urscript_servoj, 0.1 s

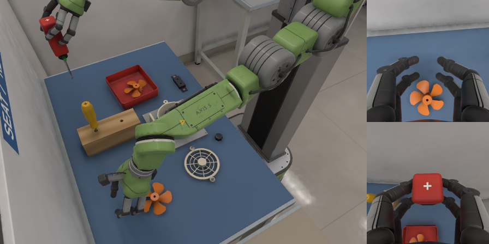R joints 4 7 63 54 35 -94 110, 724 -218 297, 70 6 -71, 8 -100 1, 35, tips 18 -26 146, 18 25 146, -18 25 146, -18 -26 146. L joints 7 22 49 15 26 -71 95, 724 251 69, 43 -4 -90, -10 -99 0, 33, tips 18 24 146, 18 -24 146, -18 -24 147, -18 24 146. Torso joints 747. Base. Camera 712 558 747, -30 -54 -79, -88 47 1
servoj([0.0742, 0.1147, 1.0950, 0.9413, 0.6033, -1.6425, 1.9259]) # right
rq_move(184) # right
set_thumb([0.018, -0.026, 0.146]) # right
set_index([0.018, 0.025, 0.146]) # right
set_middle([-0.018, 0.025, 0.146]) # right
set_ring([-0.018, -0.026, 0.146]) # right
servoj([0.1202, 0.3831, 0.8554, 0.2567, 0.4513, -1.2401, 1.6567]) # left
rq_move(189) # left
set_thumb([0.018, 0.024, 0.146]) # left
set_index([0.018, -0.024, 0.146]) # left
set_middle([-0.018, -0.024, 0.147]) # left
set_ring([-0.018, 0.024, 0.146]) # left
set_torso([0.747])
set_base([0.000, 0.000, 0.0000])

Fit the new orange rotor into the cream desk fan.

servoj([0.0733, 0.1181, 1.0940, 0.9388, 0.6027, -1.6430, 1.9267]) # right
rq_move(214) # right
set_thumb([0.018, 0.004, 0.132]) # right
set_index([0.019, -0.017, 0.124]) # right
set_middle([-0.017, -0.016, 0.125]) # right
set_ring([-0.017, 0.015, 0.126]) # right
servoj([0.1231, 0.3641, 0.8695, 0.2624, 0.4535, -1.2423, 1.6543]) # left
rq_move(192) # left
set_thumb([0.018, 0.023, 0.146]) # left
set_index([0.018, -0.022, 0.146]) # left
set_middle([-0.018, -0.022, 0.147]) # left
set_ring([-0.018, 0.022, 0.146]) # left
set_base([0.000, 0.000, 0.0001])
